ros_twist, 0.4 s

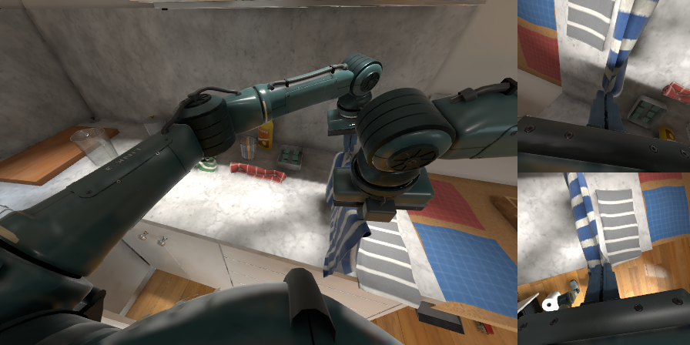R 341 -140 1158, 27 -28 -92, -8 -96 27, 2. L 570 -149 1157, 28 -28 -92, 6 96 -27, 2. Base. Head 12 42. Camera 111 17 1432, 73 15 -67, 21 -98 0

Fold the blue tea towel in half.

right_twist: {linear: {x: 0.005, y: 0.055, z: -0.047}, angular: {x: -0.06, y: 0.09, z: -0.03}}
right_gripper: {position: 0.003}
left_twist: {linear: {x: 0.001, y: 0.053, z: -0.047}, angular: {x: -0.06, y: 0.05, z: -0.02}}
left_gripper: {position: 0.003}
cmd_vel: {linear: {x: 0.000, y: 0.000}, angular: {z: 0.000}}
head: {pan: 0.00, tilt: 0.00}
